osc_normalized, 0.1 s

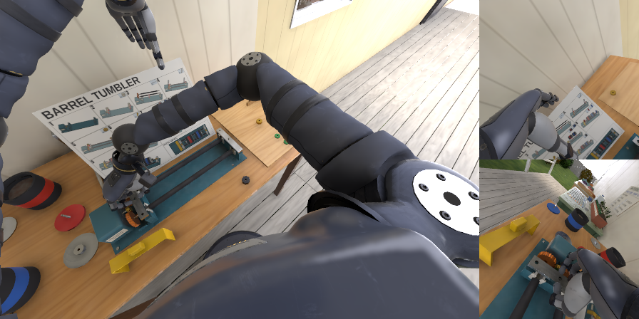R 385 192 902, 0 0 -100, -26 97 0, 9, tips 18 30 107, 19 63 108, 6 45 62, -10 42 56, -22 42 51. L 610 -27 1179, 0 0 -100, -100 0 0, 96, tips 15 12 123, 21 -106 124, 4 -106 125, -13 -107 122, -28 -104 102. Base. Camera 112 -29 1385, 47 -22 -85, -43 -90 0

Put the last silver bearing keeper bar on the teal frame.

[-0.003, 0.000, -0.019, 0.000, 0.000, 0.000, 1.00, 0.000, 0.000, 0.000, 0.000, 0.000, 0.000, 0.000, 0.000, 0.000, 0.000, 0.000, 0.000, 0.000, 0.000, 0.000, 0.000, 0.000, 0.000, 0.000, 0.000, 0.000, -1.00, 0.000, 0.000, 0.000, 0.000, 0.000, 0.000, 0.000, 0.000, 0.000, 0.000, 0.000, 0.000, 0.000, 0.000, 0.000, 0.000, 0.000, 0.000]
